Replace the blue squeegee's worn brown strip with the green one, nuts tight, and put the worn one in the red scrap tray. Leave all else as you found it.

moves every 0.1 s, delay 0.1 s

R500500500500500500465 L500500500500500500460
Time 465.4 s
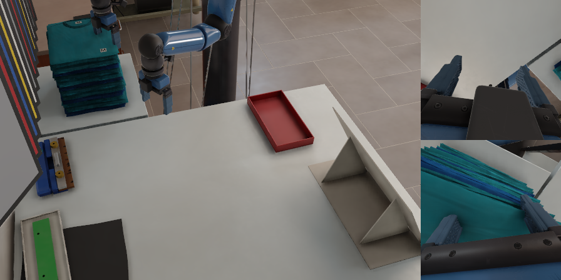C544 R399737626500600500576500435094e439704691 L454742540500600500424500564094e504702599

R499495499495500503500 L501496498499500501460
R498487497487500508500 L503491496498499502460
R499477497486500509500 L505483492496497503460
R500469498490500506500 L508475488493496505466
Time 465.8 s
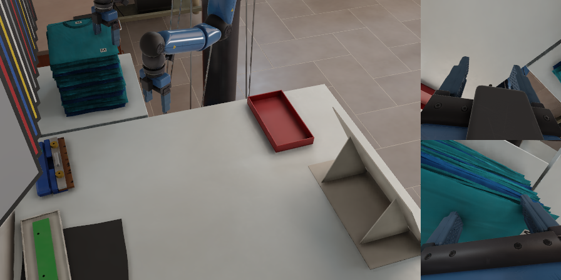C544 R399734625493599488576498436094e442704695 L455740538498600498423500564064e505702600

R495466500493506503500 L511467483491495507500
R488468502493515501500 L512460479490494508500
R479478505493527499500 L513457476489494508500
R470490510494538495500 L514456476488494508500
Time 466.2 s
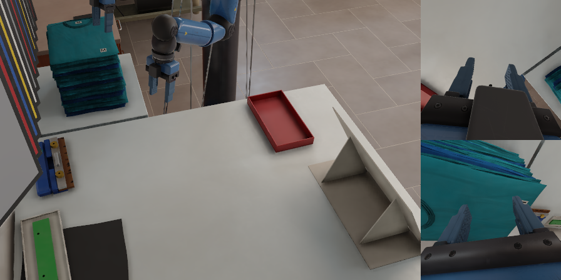C544 R395719626485596478565492424062e443703696 L460724531488598483418500557054e507703600

R466497512493545493500 L514455477487493507500
R465499513492547493500 L514455477487493507500
R466499514492546492500 L514454476487494507500
R466498513492546492500 L515454476487494507500
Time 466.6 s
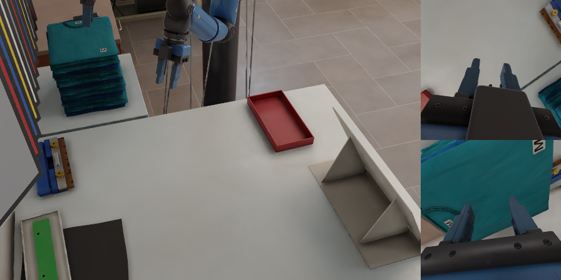C544 R380718631481596478501478402059e441704691 L466704520479590463413500548037e507702597

R466499512492546492500 L515455476487493506500
R465499512491546492500 L515455477487493506500
R468498512491543493500 L513458479488494505500
R472498511492538494500 L512465482489495504500
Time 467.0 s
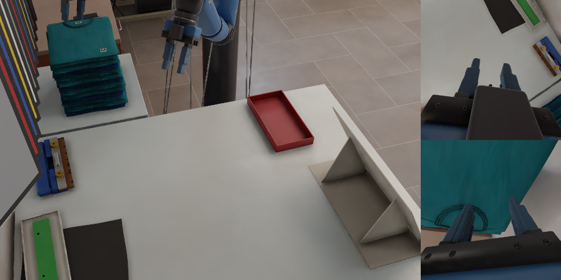C544 R365717637479596479435470430059e435704685 L473683510475579443408500540037e506700589

R479499508494530496500 L509473487492496503500
R486499505496520497500 L506481492495497502500
R493499503498511498500 L504490495497498501500
hold
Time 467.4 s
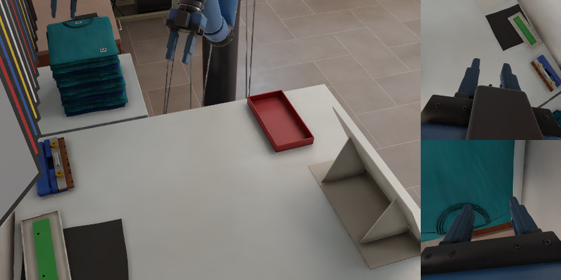C544 R356717640477595480412471463059e430704682 L477673505476571434406500534037e506698584

R500500500
R500500500
hold
B500500504
B499501514
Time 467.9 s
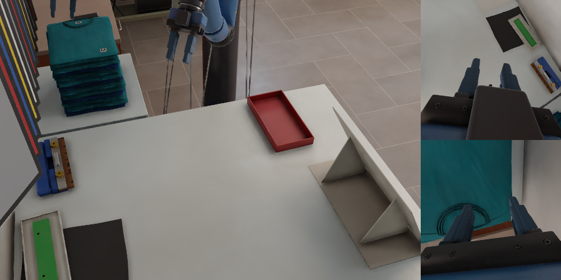C544 R356717640477595481411471465059e429704682 L477672504476571434406500534037e506698583

B498501527
B496501540
B495502551
B495502560
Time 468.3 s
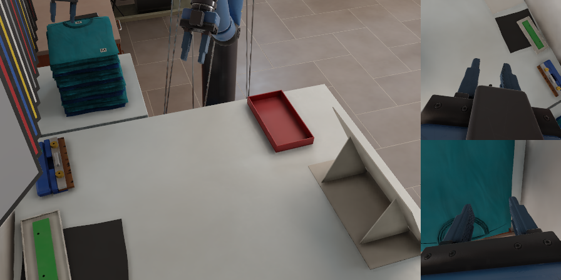C544 R359717630479595479414471458059e429704677 L490672504482571432404500527037e513698586

B495502567
B494502571
B494503573
B494502571
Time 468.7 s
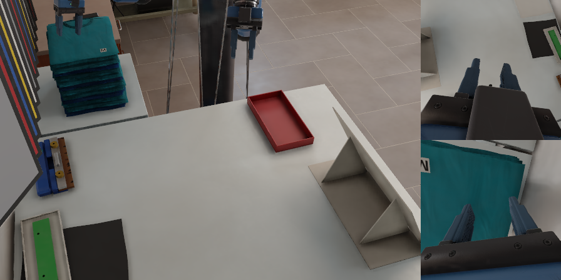C544 R372717606483595475424471441059e430704666 L525672509495571430400500507037e531698593

B494502567
B495502561
B496502553
B497501542
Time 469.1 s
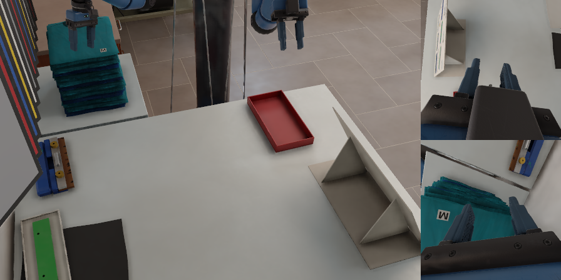C544 R389717584489595472438471427059e434704655 L559672521510571430401500486037e547698605

B498501529
B499501515
B500500507
B500499511
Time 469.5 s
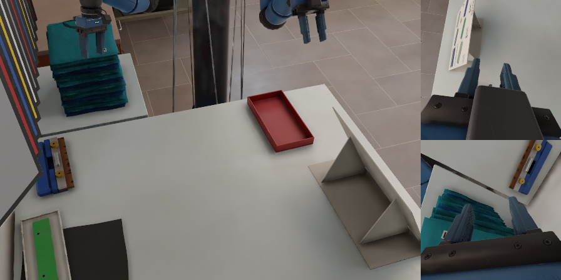C544 R398717575491595471445471421059e436704651 L573672529517571431403500477037e554698611

B500498523
B501498536
B502497547
B502496556
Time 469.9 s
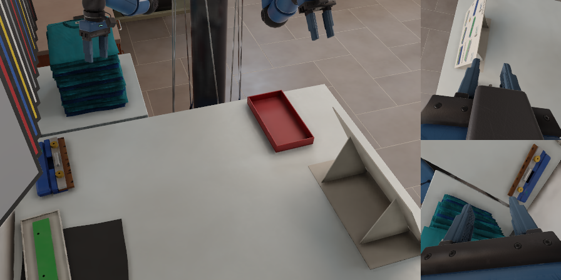C544 R404717569494595471451471418059e436704646 L582672535522571433405500470037e557698615

B502496564
B502496570
B502495573
B502494574
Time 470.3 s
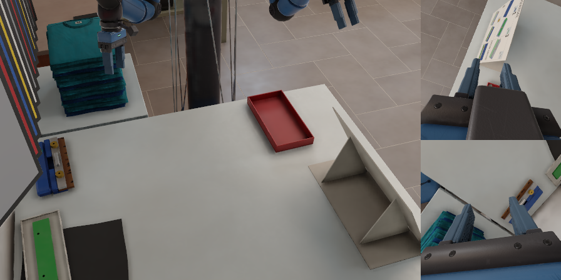C544 R423717552499595470468471410059e440704635 L605672553534571438412500452037e564698628

B503495572
B503496569
B502496564
B501496556
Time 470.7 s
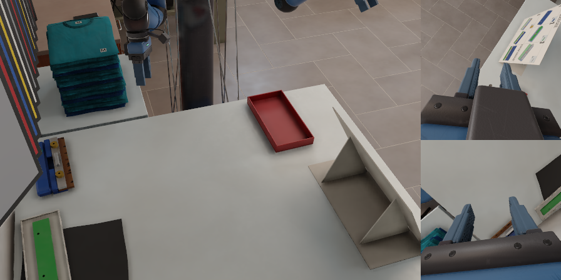C544 R449717538506595471489471405059e447704623 L626672580547571447425500434037e570698643

B501497546
B501498535
B501498523
B500499511
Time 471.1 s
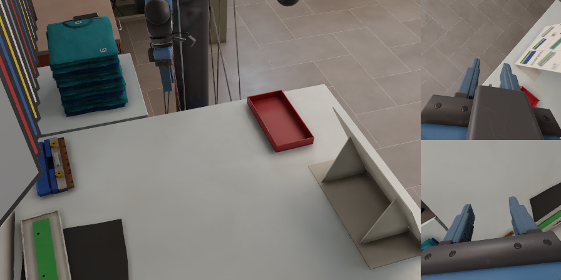C544 R468717533510595472503471404059e453704616 L636672600554571455436500423037e571698654

hold
hold
hold
hold
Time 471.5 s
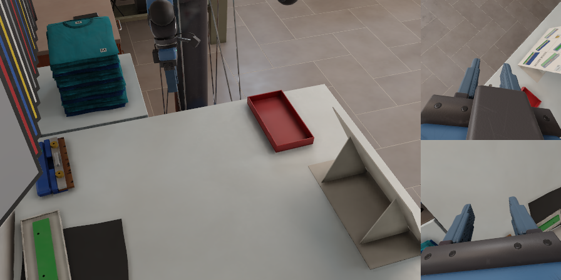C544 R470717532511595472505471404059e454704615 L637672603555571456437500422037e571698656

R500500500 L500501500
R500504500e500504500 L500504500e500504500
R500510500e500510500 L500509500e501510500
R500515500e500516500 L500514500e501515499
R500519500e500519500 L500519500e500519500
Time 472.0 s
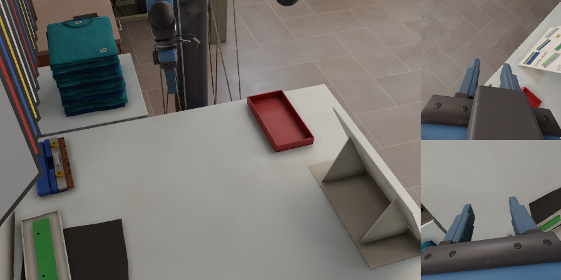C544 R470719532511595472505471404059e454706615 L637675603555571456437500422037e571700656

R500523500e500520502 L500524500e497522502
R500524500e500520503 L500525500e496522503
R500522500e500520501 L500521501e498520502
R500519500e500520500 L500519501e500520500
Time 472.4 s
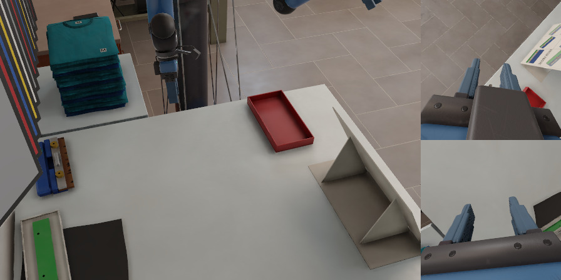C544 R470729532511595472505471404059e454715616 L637685602555571456437500422037e570709656

R500519500e500520500 L500520500e500520500
R500520500e500520500 L500520500e500520500
R500519500e500520500 L500519500e501520499
R500519500e500520500 L499519500e501520499
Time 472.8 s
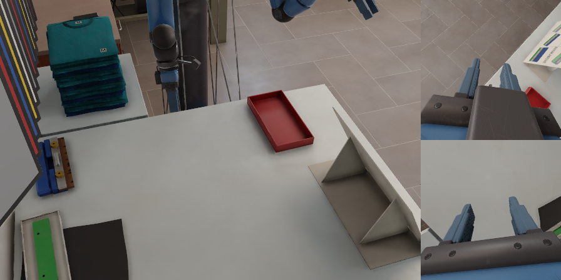C544 R470738532511595472505471404059e454724616 L637694603555571456437500422037e570718657

R500520500e500520500 L499520500e500520500
R500520501e500520500 L500520500e500520500
R499520501e500520500 L500520500e500520500
R500519500e500520500 L500519500e501520500
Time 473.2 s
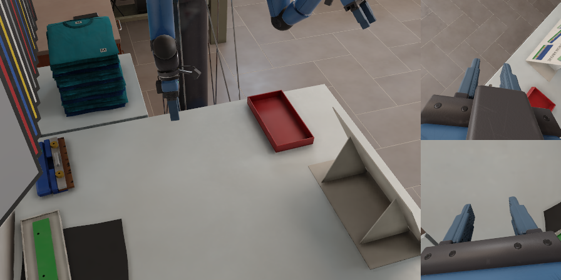C544 R470747532511595472505471404059e454733616 L637703602555571456437500422037e570728657

R500520500e500520499 L500519500e500520500
R500519500e500520499 L500519500e500520500
R500519500e500520500 L500519501e500520500
R500519500e500520499 L500519501e501520500
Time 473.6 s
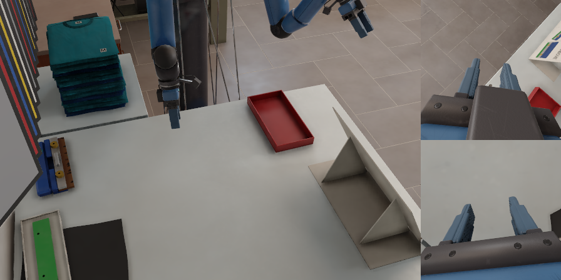C544 R470756532511595472505471404059e454742616 L637712602555571456437500422037e570737657

R500517500e500520498 L500517500e502519498
R500513500e501520496 L500514500e505518496
R500508500e500513497 L500508500e503512497
L500503500
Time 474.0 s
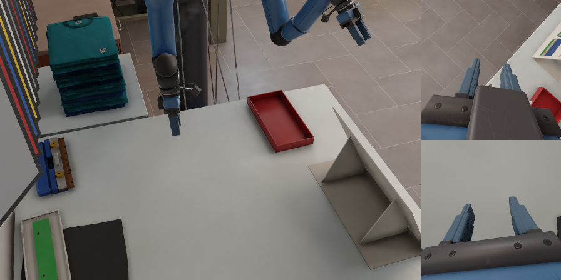C544 R470764532511595472505471404059e454751615 L637720603555571456437500422037e571745656

hold
hold
hold
R500501500
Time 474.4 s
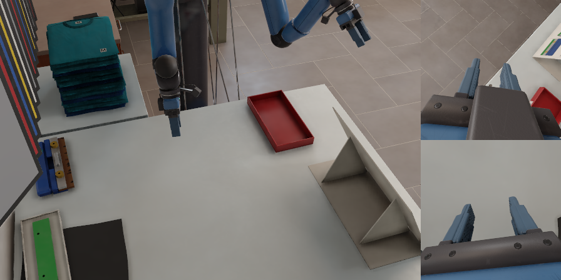C544 R470765532511595472505471404059e454752615 L637720603555571456437500422037e571746656

R498501499
R491501498500503500500
R482502496501506500500
R469503492501509500500
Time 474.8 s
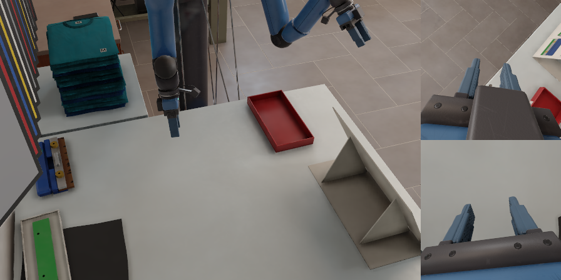C544 R468765532510595472503471404059e454752615 L637720603555571456437500422037e571746656

R459504489501512500500
R453505488502514500500
R450506487502515501500
R448506487502516500500
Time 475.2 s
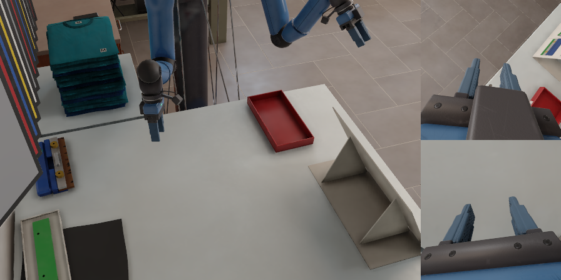C544 R451767527506596473486474404059e452752611 L637720603555571456437500422037e571746656

R448505487503516500500
R449505488504515500500
R449505488504515499500
R449505488504516498500
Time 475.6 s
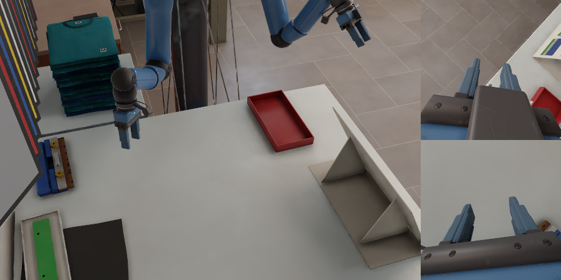C544 R428769522501597477464479409059e448750603 L637720603555571456437500422037e571746656

R449505488505516498500
R450505487505516498500
R450505488505515497500
R449505488505515497500
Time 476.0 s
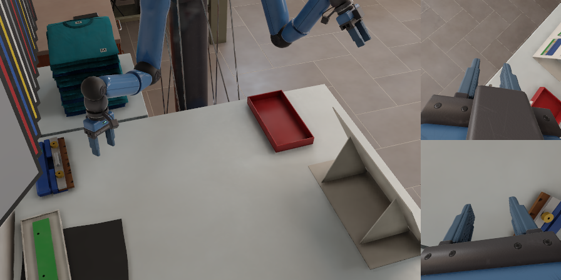C544 R406772516500599484442487419059e438746591 L637720603555571456437500422037e571746656

R449505489505516497500
R449505492505516497500
R449504494505516497500
R449504496503516498500
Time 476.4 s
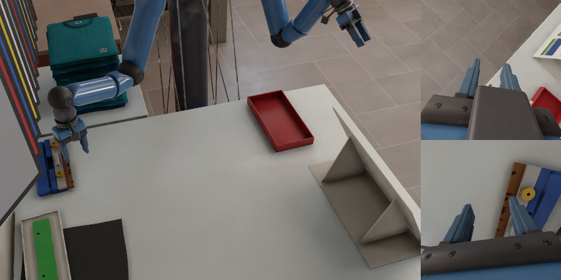C544 R383775512503600492424497435059e425737580 L637720602555571456437500422037e571746656

R449504498501515500500
R451504501500514501500
R457503503499513501500
R468503503499510501500
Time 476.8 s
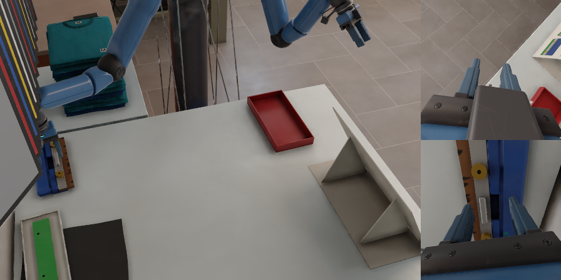C544 R361777511504600495411501454059e411727574 L637720602555571456437500422037e571746656

R480502501499506501500
R491500500
R498499500500501501500
hold
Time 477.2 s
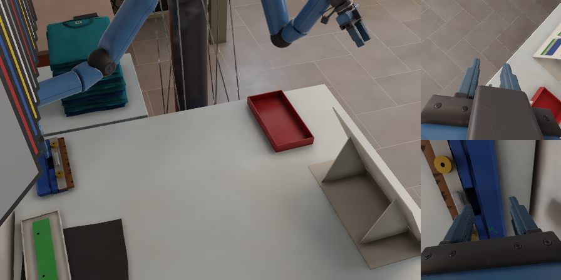C544 R351778512503600493407500464059e405722573 L637720603555571456437500422037e571746656

R501500500500500500500
R500502500
R501507500
R502514500
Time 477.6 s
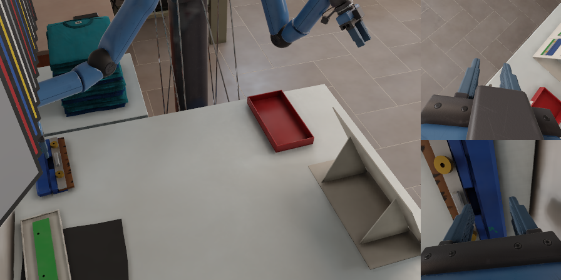C544 R351778512502600494407500464059e406722573 L637720603555571456437500422037e571746656

R503521500
R502524500
R501520500
R500514500
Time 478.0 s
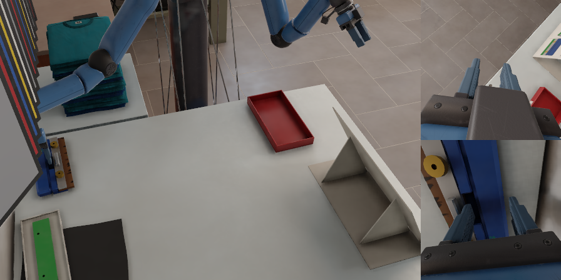C544 R352787512503600494407500464059e406722573 L637720603555571456437500422037e571746656

R500506500
hold
hold
hold
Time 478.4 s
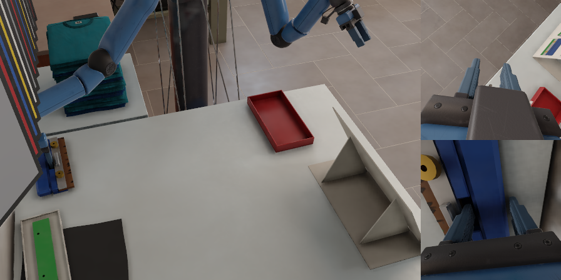C544 R352790512502600494407500464059e406722572 L637720603555571456437500422037e571746656

R500500500500500500478
hold
hold
hold
hold
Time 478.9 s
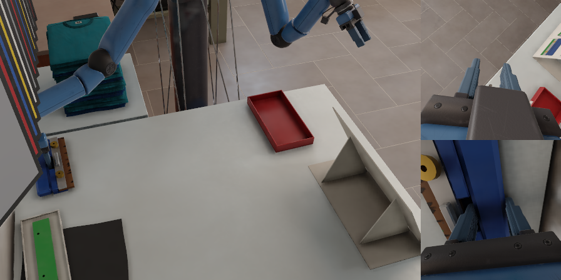C544 R352790512502600494407500464047e406722572 L637720603555571456437500422037e571746656

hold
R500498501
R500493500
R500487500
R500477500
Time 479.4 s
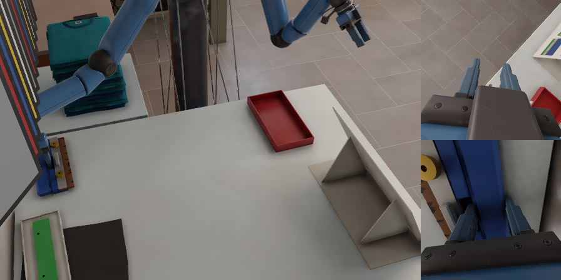C544 R352790512502600494407500464047e406723573 L637720602555571456437500422037e571746656

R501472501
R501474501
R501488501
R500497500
